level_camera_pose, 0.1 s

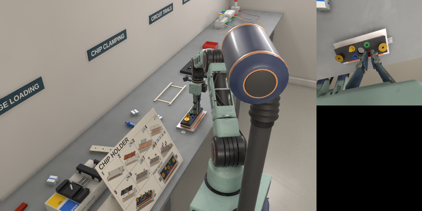R 178 944 1394, 0 100 -1, 48 1 88, 11. Base. Camera 1011, -2 55 84, 100 4 0
R545736598500600499548501588011 B500500500

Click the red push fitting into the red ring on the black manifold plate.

R545737598500600499548501588000
